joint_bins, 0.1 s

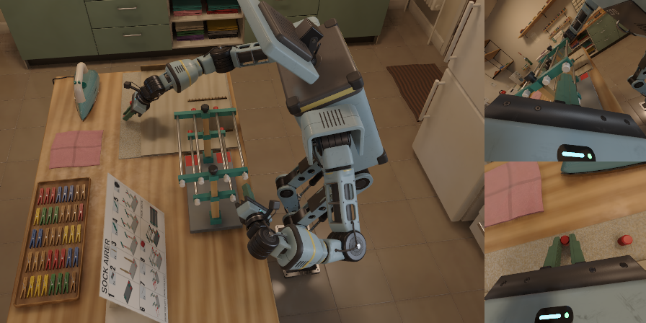R joints 94 23 -72 48 -134 45 35, 790 -263 34, 68 -1 -73, -2 -100 0, 17. L joints 15 51 34 111 -37 89 -111, 348 357 267, 11 -99 -6, -64 -2 -76, 0. Torso joints 418. Base. Camera 477 1202 1384, -9 -65 -76, -99 11 2

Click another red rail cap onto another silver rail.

126 141 128 153 127 128 137 0 128 128 128 128 128 128 128 0 128 128 128 128
